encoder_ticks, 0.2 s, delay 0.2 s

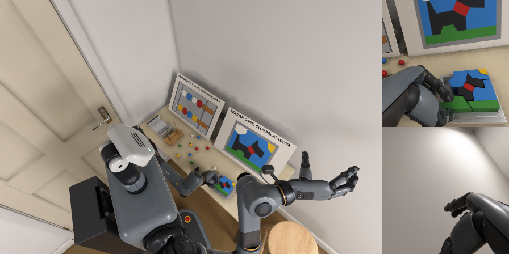R joints 33 24 -10 137 -14 -83 105, 559 -206 674, 89 44 -13, 46 -86 23, 96, tips 17 -13 122, 29 106 123, 6 107 125, -18 107 121. L joints -4 36 -65 115 -23 -78 129, 361 87 47, 15 -34 -93, -67 -73 16, 0, tips 17 -34 123, 24 -57 125, 6 -45 63, -14 -43 57. Torso joints 760. Base. Camera 157 -317 1249, 17 56 -81, 91 -40 -9
2424,2323,1935,3611,1888,1102,3244,96,17,-13,122,29,106,123,6,107,125,-18,107,121,2006,2461,1309,3351,1791,1159,3512,0,17,-34,123,24,-57,125,6,-45,63,-14,-43,57,760,0,0,2048

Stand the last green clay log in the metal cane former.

2424,2323,1935,3610,1888,1102,3244,96,17,-13,122,29,106,124,6,107,125,-18,107,121,2006,2461,1309,3350,1792,1159,3512,5,16,-30,123,24,-61,125,6,-45,64,-13,-43,56,760,0,0,2048
